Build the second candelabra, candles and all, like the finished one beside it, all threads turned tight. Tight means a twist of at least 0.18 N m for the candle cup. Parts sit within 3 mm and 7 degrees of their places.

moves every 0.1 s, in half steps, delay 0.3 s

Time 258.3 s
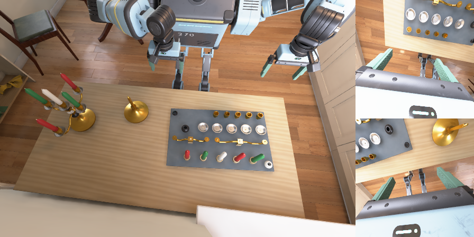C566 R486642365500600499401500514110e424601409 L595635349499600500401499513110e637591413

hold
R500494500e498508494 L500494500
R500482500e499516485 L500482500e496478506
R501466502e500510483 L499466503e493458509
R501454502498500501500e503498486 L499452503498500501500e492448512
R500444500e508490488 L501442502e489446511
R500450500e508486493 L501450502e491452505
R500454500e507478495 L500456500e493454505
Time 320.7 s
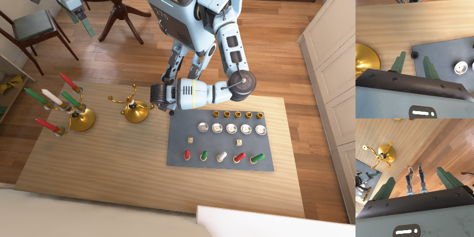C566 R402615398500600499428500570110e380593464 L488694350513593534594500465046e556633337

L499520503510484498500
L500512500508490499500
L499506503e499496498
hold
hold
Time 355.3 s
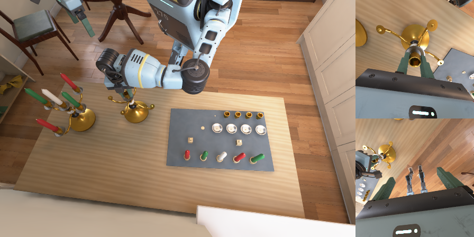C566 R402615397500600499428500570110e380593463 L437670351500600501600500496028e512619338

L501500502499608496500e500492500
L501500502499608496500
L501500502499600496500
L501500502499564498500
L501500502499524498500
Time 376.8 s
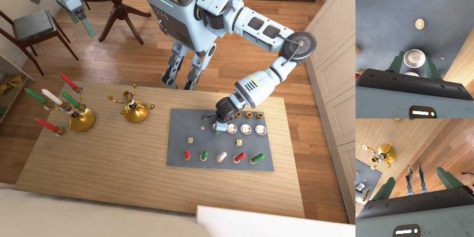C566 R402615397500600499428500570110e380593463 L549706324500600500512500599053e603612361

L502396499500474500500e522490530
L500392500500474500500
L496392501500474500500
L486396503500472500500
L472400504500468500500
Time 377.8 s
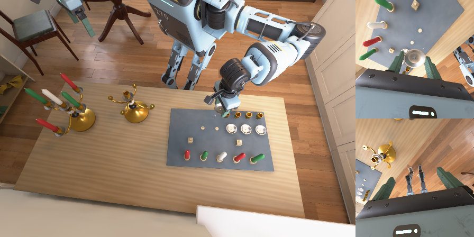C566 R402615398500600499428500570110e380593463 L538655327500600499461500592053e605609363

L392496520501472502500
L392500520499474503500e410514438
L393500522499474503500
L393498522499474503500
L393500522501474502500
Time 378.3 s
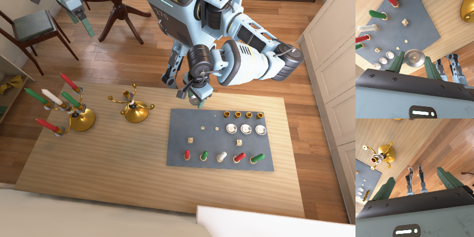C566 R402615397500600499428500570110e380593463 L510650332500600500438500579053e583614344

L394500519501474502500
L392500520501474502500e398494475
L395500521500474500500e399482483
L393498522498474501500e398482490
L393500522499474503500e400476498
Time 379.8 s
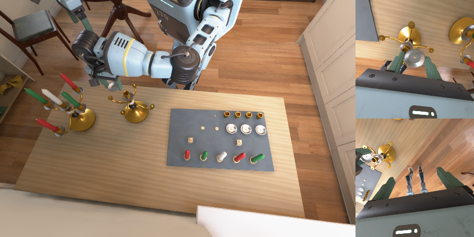C566 R402615398500600499428500570110e380593463 L426651350501600500402501517053e503610342

L467582504501474502500
L487568501501482502500
L497542499501488502500
L500518500
L500506500
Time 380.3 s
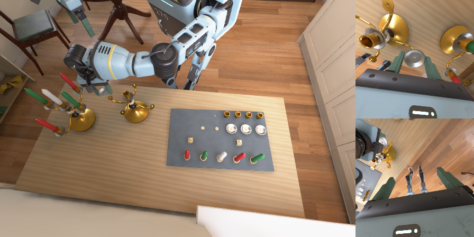C566 R402615397500600499428500570110e380593463 L410670353500600500401500489053e486618354

hold
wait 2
L499510509
L498522516
L496532519
L496532517
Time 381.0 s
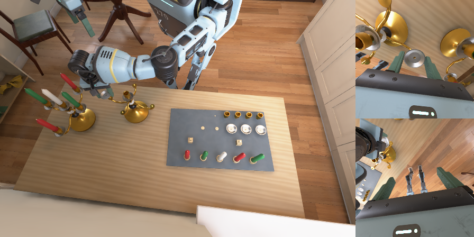C566 R402615398500600499428500570110e380592464 L410673353500600500401500487053e486620354

L496526512
L498518505
L501516502
L502516499
L499514498
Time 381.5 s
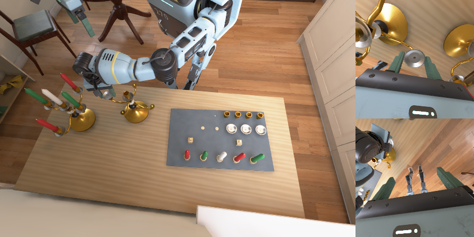C566 R402615398500600499428500570110e380593464 L409680357500600500401500487053e485624355

L499510498
hold
hold
L500500500
hold
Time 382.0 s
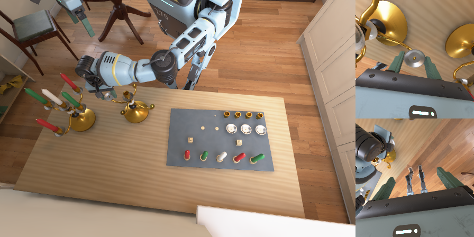C566 R402615398500600499428500570110e380593464 L409684357500600500401500487053e485625355

L500500500498500501512
hold
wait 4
L500486500
L500468500500498500500e499478496
L500440500500494500500e496462495
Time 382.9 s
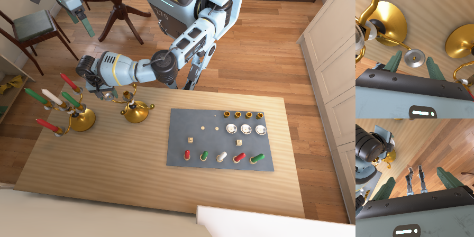C566 R402615398500600499428500570110e380593464 L409684357500600499401500487065e485625355

L504418500500492500500
L513400499500490500500
L526398496500488500478
L547406495500486500500
L568420493500486500500e558462461
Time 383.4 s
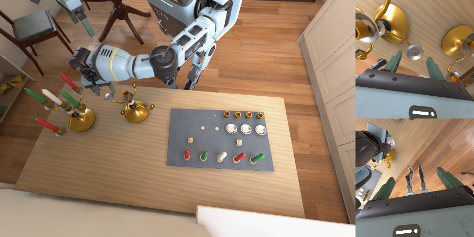C566 R402615398500600499428500570110e380593463 L409669357500600499402500482065e486616353

L586442490500486500500e570472454
L598462488500488500500e586474452
L607484489501488497500e600476455
L610492490501488497500
L612502489502490499500
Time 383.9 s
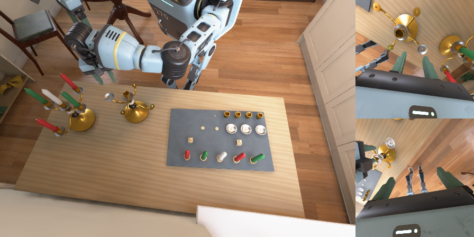C566 R402615398500600499428500570110e380593463 L426648355499600499405499470043e503607342

L612504489502490499500
L611502487500490500500
L610502490499490498500
L610504490501488497500e606500498
L610502490502488499500
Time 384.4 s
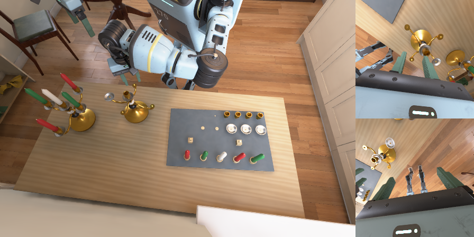C566 R402615398500600499428500570110e380593464 L453646353500600500408499461043e526606335

L612502489502490499500
L612502489499490498500
L610502490499490498500
L610500490501490497500
L612500489502490499500
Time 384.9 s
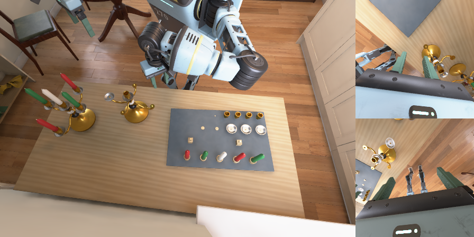C566 R402615397500600499428500570110e380593464 L486646350500600500413500451043e562608336

L612500489500490500500
L610500490499490498500
L608500491501488497500
L610502490501488497500
L610504490501490497500
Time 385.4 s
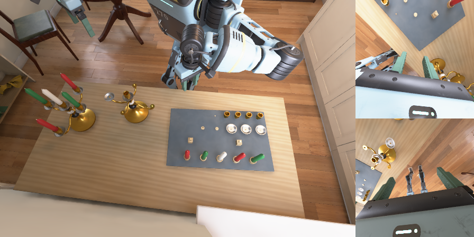C566 R402615397500600499428500570110e380593463 L516646347499600499418499443043e593611351

L608516491500488500500
L602530491500488500500e562514598
L591552491499486498500
L574572493499486498500
L554590494501486497500e524502557
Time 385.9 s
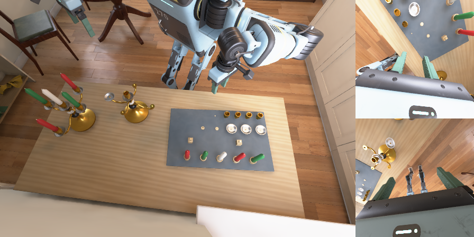C566 R402615398500600499428500570110e380593464 L545649344500600500424500434043e614613377

L533600496500488500500e510504532
L514606497500490500500e504502511
L504606499500490500500e498500494
L499602498498490501500e494504485
L499592498498490501500
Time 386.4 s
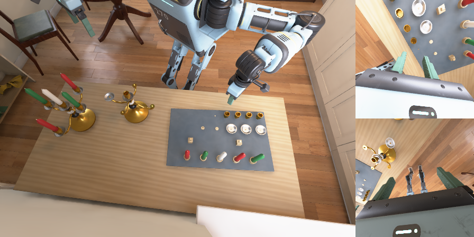C566 R402615398500600499428500570110e380592464 L561671342500600500433500426043e620614390

L497566499
L500542500500496500500
L500518500
hold
hold
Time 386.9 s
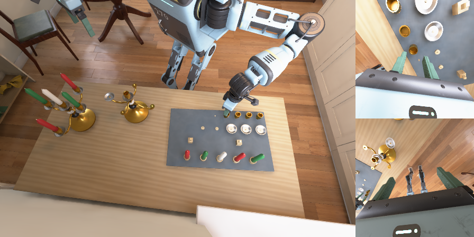C566 R402615397500600499428500570110e380592464 L561694342501600500439500421043e618614385

hold
hold
L501508502
L504518505
L506532504
L506542504e497508493
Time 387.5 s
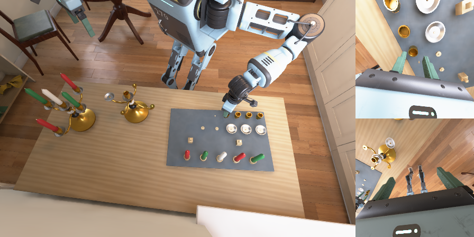C566 R402615398500600499428500570110e380593464 L561696342500600500440500420043e618614385

L504540500
L500528500
L500516500
L500508500
hold
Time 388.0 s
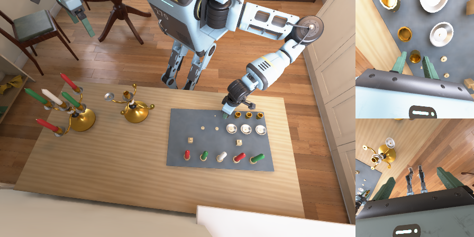C566 R402615398500600499428500570110e380592464 L562705343501600500440500420043e617615382

hold
L500500500500502500476
hold
L500500500500500500500
hold
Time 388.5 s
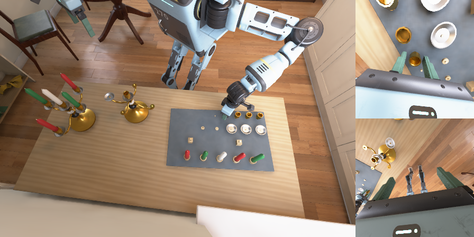C566 R402615398500600499428500570110e380592464 L562707343501600500440500420043e617615381

hold
hold
L500486500
L500470500
L500452500
L501434502e512498530
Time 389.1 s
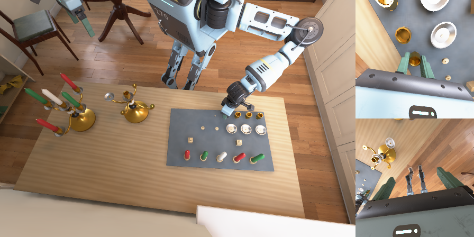C566 R402615398500600499428500570110e380592464 L562707343501600500439500420028e617615382

L501412502e514500537
L503398501e510496532
L500392500e506494521
L498392501e502498512
L488394502500498500500e496500495
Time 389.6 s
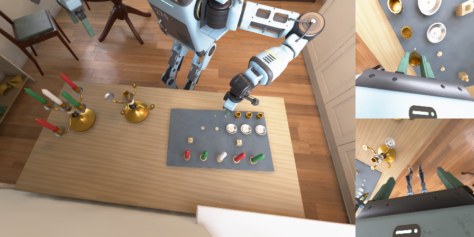C566 R402615397500600499428500570110e380593464 L562692343500600500439500421028e620614388

L475396503e491500476
L454406503e483496451
L433420504e472494427
L412442506e458494407
L400462507e445496397
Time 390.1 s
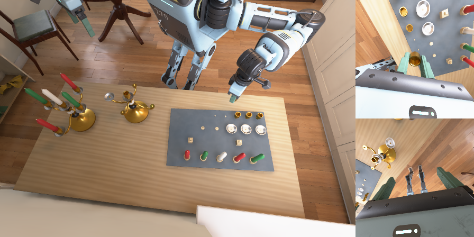C566 R402614398500600499428500570110e380593463 L560663344500600499440500420028e620613390

L393482507
L390492508
L390498508499500503500
L390500508
L391500508
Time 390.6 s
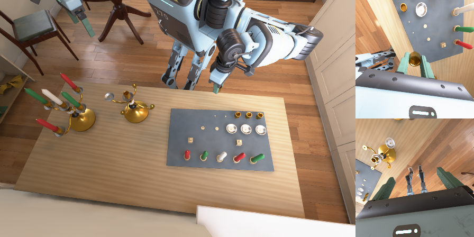C566 R402615397500600499428500570110e380593463 L533648346501600500440501420028e603611360

L391500508
L390500510
L390500510e389494451
L392500509e393490462
L392498509
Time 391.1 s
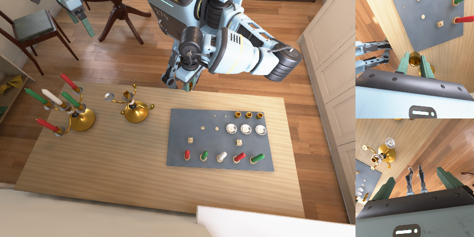C566 R402615397499600499428500570110e380592463 L504648348501600500440501420028e574611340

L392500509501500502500
L390498510
L392500509
L392500509
L392500509
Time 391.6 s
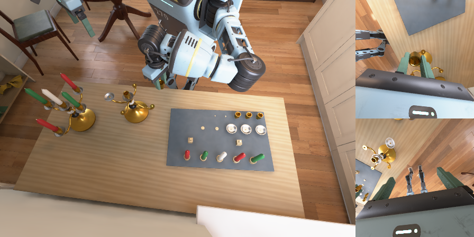C566 R402615397499600499428500570110e380593463 L474648351501600500440501420028e543610333

L392498509
L392498509e405488526
L392500509e403486533
L393506507
L396518508
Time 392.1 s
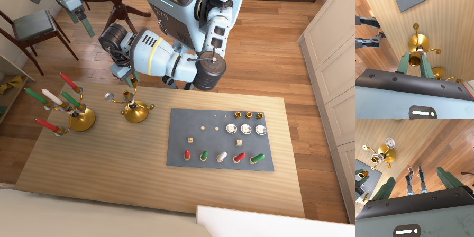C566 R402615397500600499428500570110e380592464 L445648354501600500440501420028e514608337

L406536506
L419560506
L443578503501500502500
L466582500
L486566497
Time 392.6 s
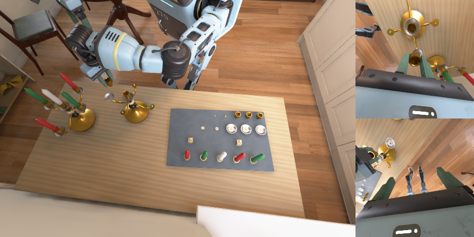C566 R402614398500600499428500570110e380593463 L419652356501600500440500420028e494609347

L497542499e496514501
L502520499500502500500
hold
hold
hold
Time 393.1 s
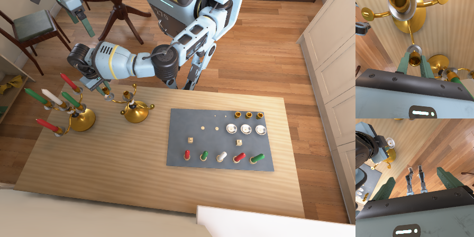C566 R402614397500600499428500570110e380593463 L411671356500600500440500420028e487617353

hold
L496506501
L491516505
L490522506
L491522505
L495520504
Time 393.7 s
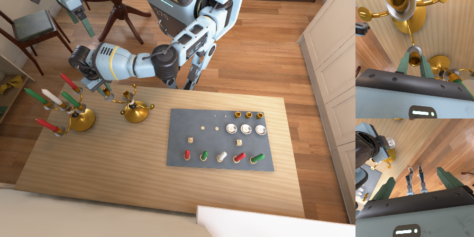C566 R402615398500600499428500570110e380593463 L410672357500600500439500421028e487617353

L498516501
L500512500
L500512500
L500510500
L500508500
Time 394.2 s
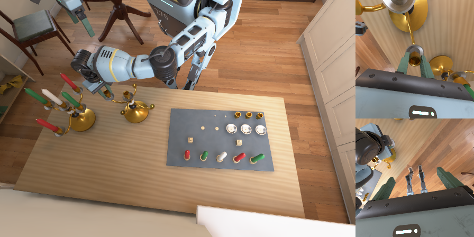C566 R402615398500600499428500570110e380593463 L409677358500600500439500421028e485620355

L500504500
hold
hold
L500502500500542500500
L500502500500586500500
L500502500500604500500e499494498
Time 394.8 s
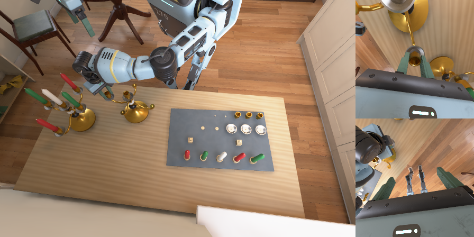C566 R402615398500600499428500570110e380593463 L409679358500600500439500421028e485622355

L500502500499604498500
L500502500501604497500
L500502500501604497500
L500502500499604498500e498496501
L500502500499604498500
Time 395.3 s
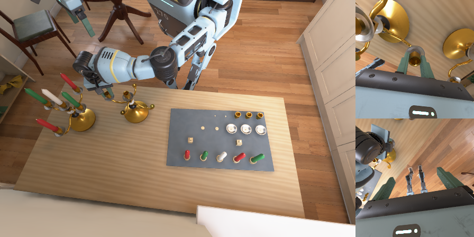C566 R402615398500600499428500570110e380593463 L409679358500600500400500498028e485621355

L497502499501604497500
L497502499499606498500
L497502499499606498500e498494501
L497502499499604498500
L498502501499604498500
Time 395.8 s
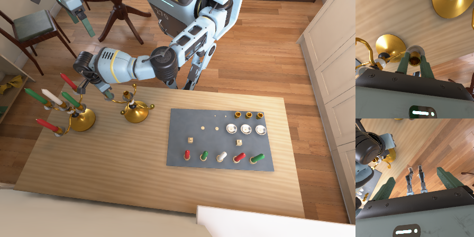C566 R402615398500600499428500570110e380592464 L409679358499600500434500575028e486621354

L498502501499604498500
L498504501499604498500e501494502
L498504501497606499500
L498504501497606499500
L498504501499600498500
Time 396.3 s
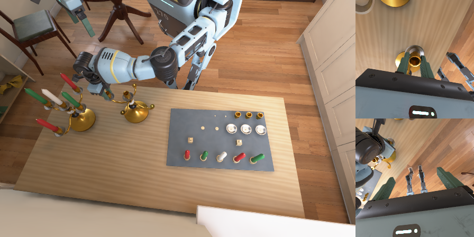C566 R402614398500600499428500570110e380593463 L409679357499600501535500594028e486620354

L498504501500576500500
L498504501500550500500
L498504501500536500500e498494501
L498504501500534500500
L498504501500534500500
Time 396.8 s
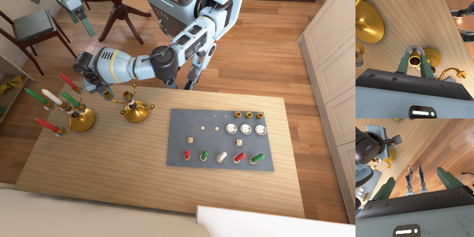C566 R402615398500600499428500570110e380593464 L409679357500600501591500542028e485620354

L498504501500540500500
L498504501499564498500
L498504501499588498500
L498504501500600500500
L498504501500604500500e498496501
